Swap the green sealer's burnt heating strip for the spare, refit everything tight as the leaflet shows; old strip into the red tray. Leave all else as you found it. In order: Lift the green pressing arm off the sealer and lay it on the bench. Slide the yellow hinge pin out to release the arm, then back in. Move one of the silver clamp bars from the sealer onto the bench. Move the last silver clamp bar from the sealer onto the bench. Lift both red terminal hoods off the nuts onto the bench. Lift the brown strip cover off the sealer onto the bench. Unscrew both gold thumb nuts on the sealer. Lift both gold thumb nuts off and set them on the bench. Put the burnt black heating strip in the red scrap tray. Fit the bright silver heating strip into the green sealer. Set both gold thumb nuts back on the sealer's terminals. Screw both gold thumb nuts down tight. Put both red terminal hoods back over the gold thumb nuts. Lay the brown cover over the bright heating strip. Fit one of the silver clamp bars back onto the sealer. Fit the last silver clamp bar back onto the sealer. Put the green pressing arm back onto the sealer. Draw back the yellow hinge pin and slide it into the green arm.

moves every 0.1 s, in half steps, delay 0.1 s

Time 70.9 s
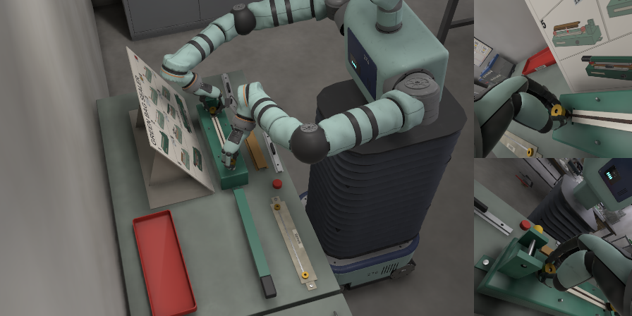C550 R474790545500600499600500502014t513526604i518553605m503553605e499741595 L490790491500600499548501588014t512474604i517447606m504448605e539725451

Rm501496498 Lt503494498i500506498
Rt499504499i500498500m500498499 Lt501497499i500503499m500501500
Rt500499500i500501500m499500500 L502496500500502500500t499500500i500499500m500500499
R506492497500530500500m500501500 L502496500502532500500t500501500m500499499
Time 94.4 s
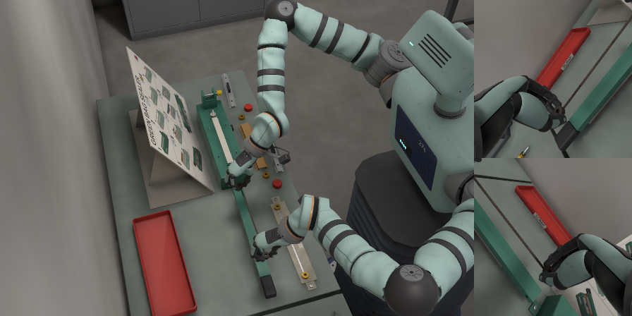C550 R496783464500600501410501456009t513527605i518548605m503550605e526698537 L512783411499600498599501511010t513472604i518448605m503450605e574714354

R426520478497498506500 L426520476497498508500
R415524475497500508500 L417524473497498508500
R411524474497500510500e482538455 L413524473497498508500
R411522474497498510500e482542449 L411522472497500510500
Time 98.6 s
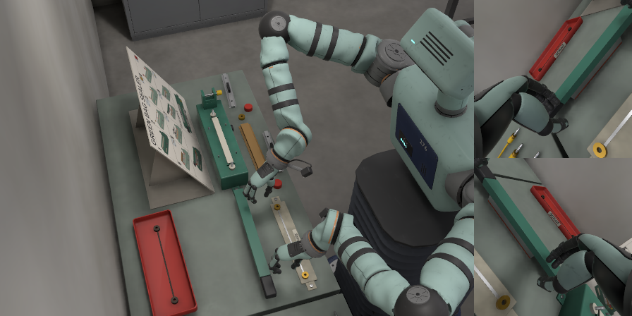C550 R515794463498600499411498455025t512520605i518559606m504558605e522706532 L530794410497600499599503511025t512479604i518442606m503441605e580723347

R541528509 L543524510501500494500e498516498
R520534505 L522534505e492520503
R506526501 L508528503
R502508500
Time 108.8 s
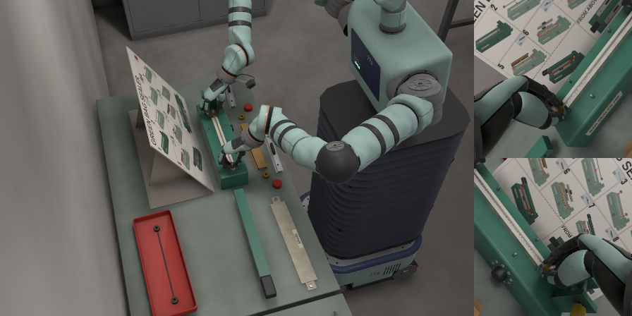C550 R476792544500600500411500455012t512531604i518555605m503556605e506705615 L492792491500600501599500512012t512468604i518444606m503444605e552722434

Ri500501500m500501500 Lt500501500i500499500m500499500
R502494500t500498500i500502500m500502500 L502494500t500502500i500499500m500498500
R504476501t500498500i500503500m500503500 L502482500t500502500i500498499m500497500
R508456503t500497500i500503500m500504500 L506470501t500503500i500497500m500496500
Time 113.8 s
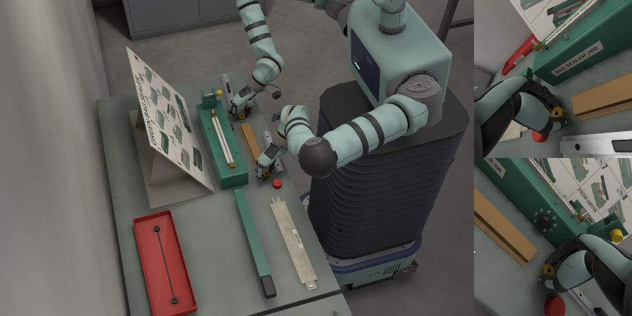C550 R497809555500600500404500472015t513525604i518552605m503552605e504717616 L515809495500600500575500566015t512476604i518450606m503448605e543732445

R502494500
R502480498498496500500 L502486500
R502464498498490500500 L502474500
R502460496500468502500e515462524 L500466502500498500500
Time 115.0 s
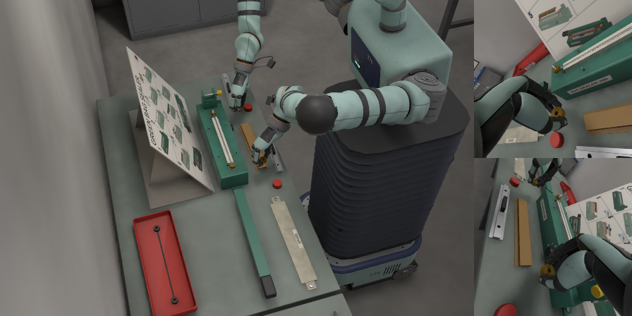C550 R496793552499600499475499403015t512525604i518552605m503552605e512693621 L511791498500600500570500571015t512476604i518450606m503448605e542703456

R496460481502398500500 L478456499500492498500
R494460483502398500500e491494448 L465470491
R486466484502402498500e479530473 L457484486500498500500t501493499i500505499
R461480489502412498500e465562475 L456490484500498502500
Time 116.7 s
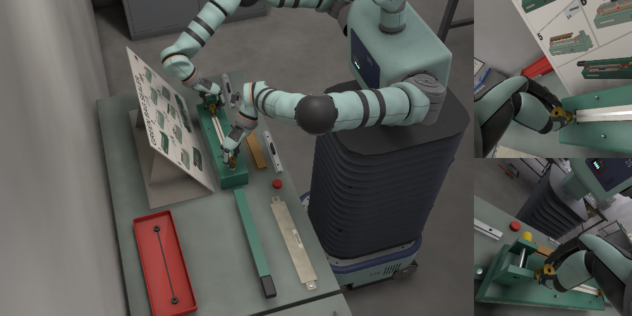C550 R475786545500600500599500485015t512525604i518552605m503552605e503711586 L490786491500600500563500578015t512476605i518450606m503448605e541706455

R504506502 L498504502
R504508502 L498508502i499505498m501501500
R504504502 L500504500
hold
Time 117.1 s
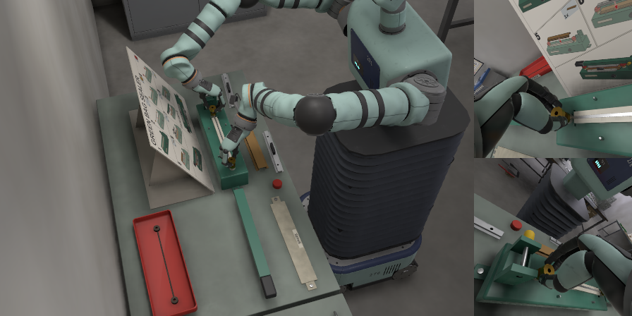C550 R475788545500600500599500485015t512525604i518552605m503552605e502712586 L489788491500600500563500578015t512476605i518450606m503448605e541707456

L502498500
Rt502507498
hold
hold
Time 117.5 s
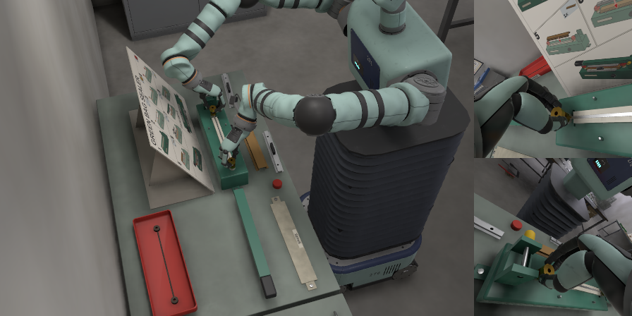C550 R475788545500600500599500485015t513525604i518552605m503552605e502712586 L489788491500600500563500578015t512476605i518450606m504447605e541707456

R504498501
hold
hold
R504498501500490500500 L502498500500490500500
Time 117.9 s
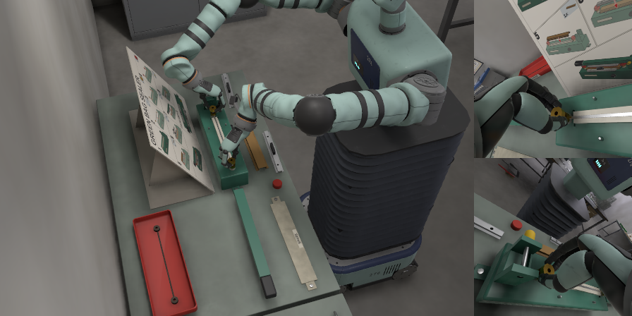C550 R475788545500600500599500485015t513525604i518552605m503552605e502712586 L489788491500600500563500578015t512476605i518450606m504447605e541707456

R504500501500480500500t501509498i499493498m501497499 L502500500500480500500t502492498i500506498
R504502501500478500500t501510498 L502502500500476500500
R504502501500486500500e499522494 L502502500
R504500501500534500500m500497499 L502500502500536500500i499506498m500503499
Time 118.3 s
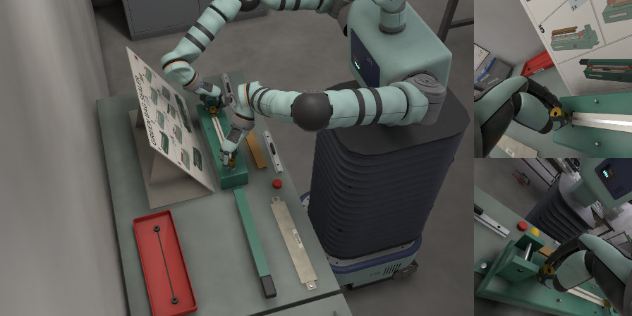C550 R475789545500600500600500498014t513524604i517551605m504552605e503713583 L489789491500600500552500586014t513475604i518451605m504447606e540707459

R504498501500586500500t500511497 L503498504500588500500t501492498
R506498501500610500500 L508498503500610500500
R504498501500616500500 L508498501502614500500t500492498i500506498m500504499
R504498499498616500500e515468587 L508498501502614500500e553522418
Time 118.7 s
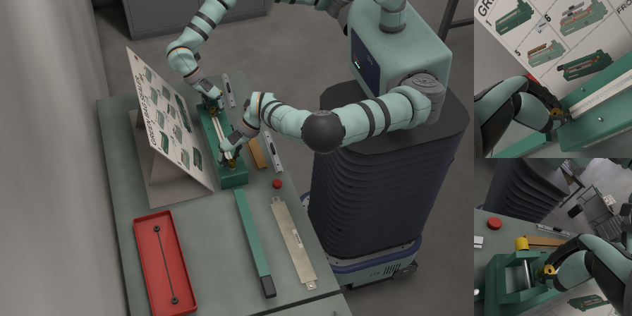C550 R475789545500600501573501431014t512525604i517551605m503553605e502711603 L490789492501600500596499528012t515474604i518452605m504447606e548713441

R504496499498614500500 L508498499502612502500t499491497i500507497m500505498
R502496500498598500500 L506498499502598502500
R502498500498580500500 L506498497502582500500i499506498m500506498e513480492
R502498500500574500500 L504496497500574498500
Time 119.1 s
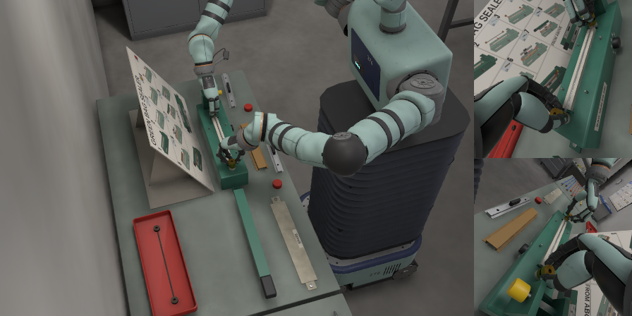C550 R475789544500600500507500400014t512525604i517551605m503553605e507702614 L491790492501600499589499455010t514473604i518453604m503447606e555712432

R502498498500572500500 L501496496500570500500e506524489
R502498498500572500500 L500496498502570502500e510582473
R502498498500572500500t503509497m500495498 L502496496502572500500t497491498e507596479
R500496498500570500500e514456439 L503496494502570500500
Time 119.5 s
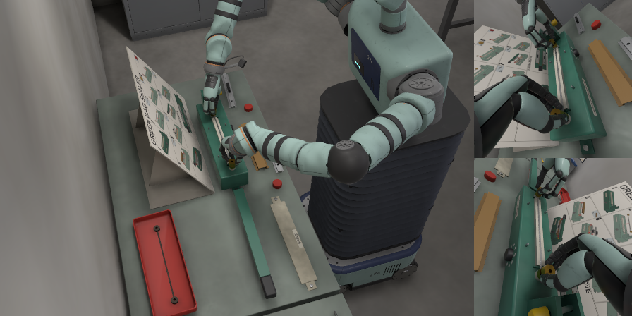C550 R475789544500600499454500411014t512525604i517551605m503553605e510690606 L491789492500600499554499416010t516474604i518453605m503448606e557723429

R500496500500568500500e508476451 L502496496502568500500
R502498502502566500500 L500498498502566500500t495491498m501505498
R502498502502570500500e501496464 L500498498500570500500
R500496500500588500500e491516477 L501496496500588500500
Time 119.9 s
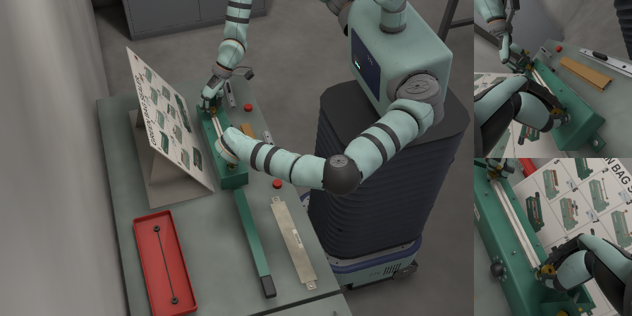C550 R475789544500600499416499446014t513525604i517551605m503553605e512686597 L492789491500600500505500400011t515473605i518453605m503447606e552732433

R500498502500606500500e483530476 L498496498500608500500e443544583
R500498502500612500500e478546471 L498496500500614500500e440550603
R502498502502602498500e481544463 L498498500500604500500
R504498502502560498500 L498498502500562500500
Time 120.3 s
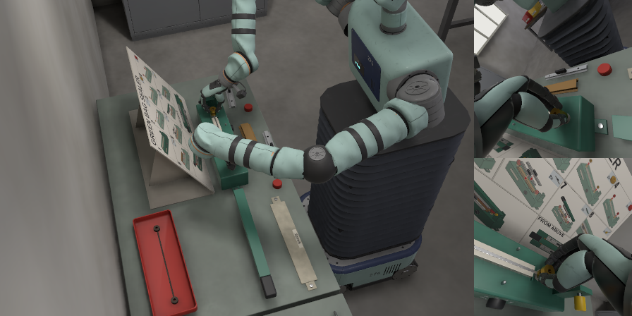C550 R474789544500600499401500515014t514525604i517551605m503552605e509691593 L491789490500600500438500421011t514473605i518453605m503447606e544739447

Rt500509498i500494498 L499496504498520500500
R506496503500502500500 L501496504498504500500
R504498502
Lt496493497m501508497
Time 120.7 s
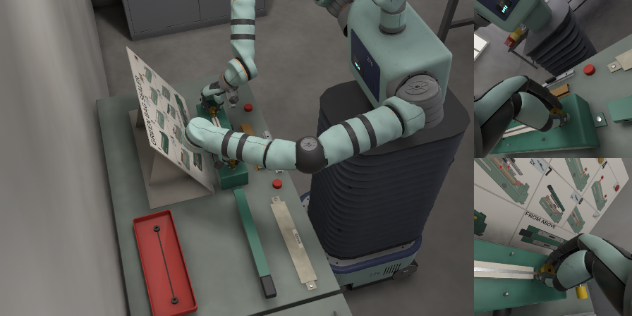C550 R475789544500600500405500532014t514526604i518552606m503553605e508693589 L491789490500600500425500434011t514473605i518453605m503446606e540739454

R504498502t499505499i500494499m500496499 Lt497495498i499504498m500505498
Rt500502500i500498500m500499500 L497498508t499498500i500501500m500502500
R504500502500486500500t500499500i500501500m500501500 L495500509500488500500t501500500i500499500m500499500
R504502502498444500500t500498500i500501500m500501500 L497498510500446500500t500501500i500499500m500499500e522528469
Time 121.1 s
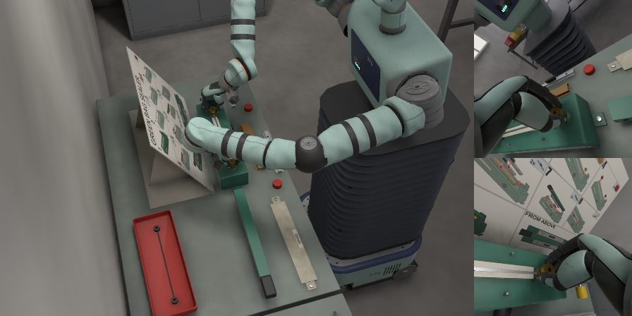C550 R475789544500600500405500531015t514526604i518553606m503554606e508693589 L491790490500600500426500433012t514473605i519451605m503446606e540739455

R502500502498404498500i500501499m500502499 L499498508500404500500t499502500i499499500m500498500
R502498502500388500500t500497500i500502500m500502500 L499498506500388500500t498502500i499499500m500497500
R504498502500384502500t500496500i499503500m500503500 L499498504500384502500t498506499i499494499m500494499
R504494502498382500500t500498500i499503500 L500496500500384502500t498505499i499493499m500497499
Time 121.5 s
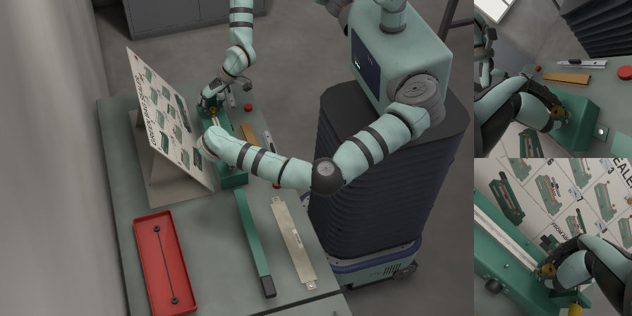C550 R475790544500600501411501453021t514523604i518556606m503557605e508698611 L490790491500600498497498400021t514478605i518447606m503442606e552744436

R504490501498388500500t499498500i500503499 L502496500504392502500i499492499
R502488498498416502500 L502496500504420502500t499501500i500497500
R499486496496446503500i500501500m501501500e510456437 L504496501504446501500
R500490498498458502500t499499500e503482458 L504496501502458500500
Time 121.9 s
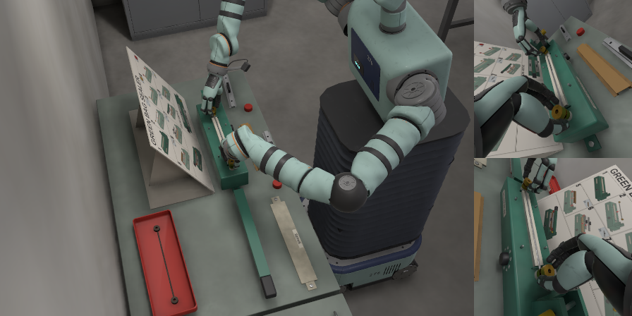C550 R475788544500600499456499410025t514521604i518559605m503558605e510689606 L490790491500600500557500418028t513481604i518440605m503441605e560742427

R504494502500458500500e497500477 L502496502500460500500t500499500e505484493
R503496504502460498500e494508485 L501496504500460500500
R502496502500448500500e487524494 L502496502500448500500
R504496501500420500500e477548505 L504500502500422500500
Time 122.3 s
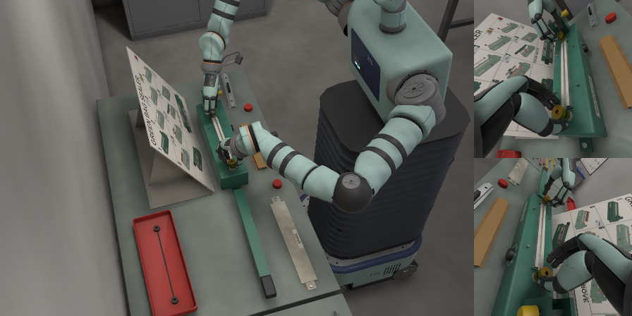C550 R475788544500600500484500401026t513521604i518559606m504559606e510689603 L490790491500600499577499437027t513480604i518441605m503441605e561739426

R504496501500398500500e468574510 L502498502500400500500
R499500504500390500500e469584492 L500496502500388500500
R497502508500388500500 L500496502500384500500
R501504506502386500500 L500496500498386502500
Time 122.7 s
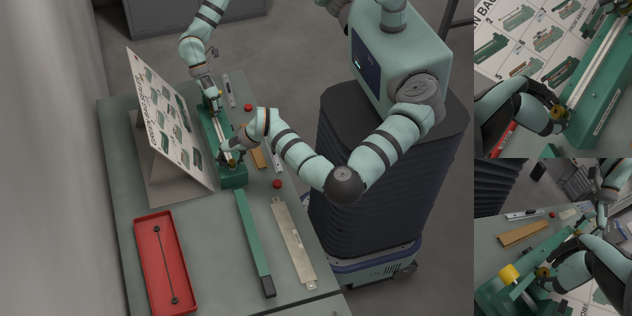C550 R475788544500600499557500418026t513520604i518559606m504559606e505702604 L490790491501600500600499508027t513480604i518441605m503441605e557738429

R506506501500386500500e487560414 L502498498498386502500
R504504499500386500500 L502496500498384500500e432458586
R504504501500404500500 L502496500498404500500
R504498499500448500500 L502492500498448500500
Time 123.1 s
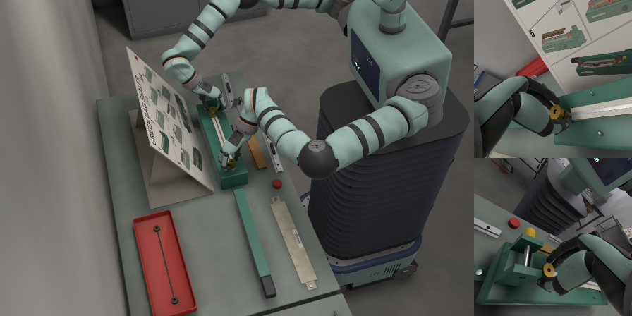C550 R474790544501600499600499496026t513520604i518559606m504559606e502714583 L490790491500600501554500584027t513480604i518441605m503441605e542730448

L506494503498484500500
hold
hold
R504498502502502502500t500504501i500494500m500495500 L502496500500502498500t500496500i500504500m500505500
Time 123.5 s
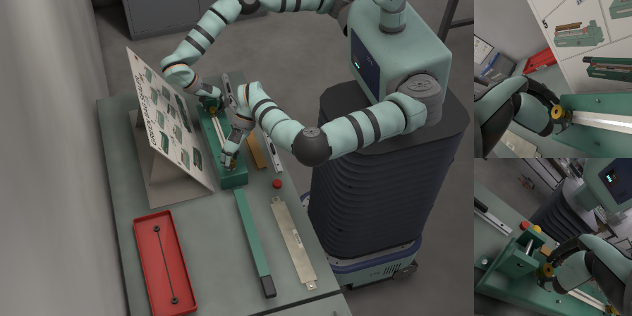C550 R475790544501600499600499503026t513520604i518559606m504559606e503715581 L490790491499600500548501588027t513480604i518441605m503441605e541728451

R503498504e499508508
Rt500505500i500494500m500494500e499512510 Li500504500m500505500
R504496502500502500500t500506500i500493500m500494500 L504498501500502500500t500496500i500504500m500506500
Rt500502500i500495500m500494500 L504498501i500504500m500506500
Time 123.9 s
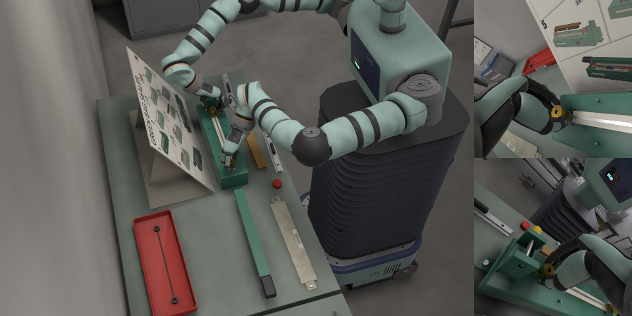C550 R475790545500600500600500502018t513523605i518553606m504553606e502715583 L490790491500600500549500587019t513477604i518445605m503446605e541728450

R504496501500510500500t500503499i500497499m500499499 L502496500500510500500t500499500i500499500m500506500
R504498501500550502500t501507498i500495498m500499499 L502498500502550500500t500499499i499502499m500501499
R502498502500590502500t501512496i500493497m500498498 L504498502502592498500t500494498i499504498m501501498
R504496502500608500500t502514496i499491497m500496498 L504498502500610500500t500492498i499505499m501501498
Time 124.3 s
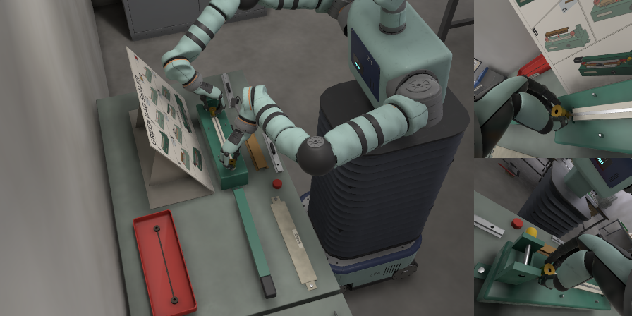C550 R475790545499600501597501476016t512524605i518552606m504552605e502715587 L490790491501600501570499571016t513476604i518446605m503449606e543731446

R504496501498614500500 L504498501502614502500t500492498i500506499m501503498
R504496501498616502500 L504496501502614500500t500492498m500504499e559514437
R502496500498616502500t503513497 L504496501500614500500t500492498i500507498
R502496500496612499500 L504498501502612500500
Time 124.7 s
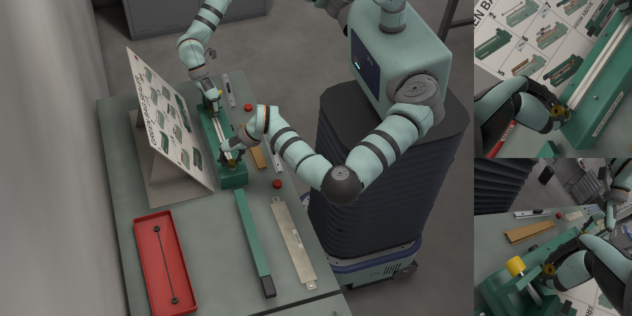C550 R475790544499600502535502406015t511525605i518552606m503552605e505707612 L491790491502600499598498483014t513474604i518446605m503448605e558738428

R502496500496610499500 L502498500502608500500m501505498
R504496499498604500500 L502496500502602500500
R504496499498598500500 L502496500502598500500
R502496498498586502500e516442421 L502496500504588501500
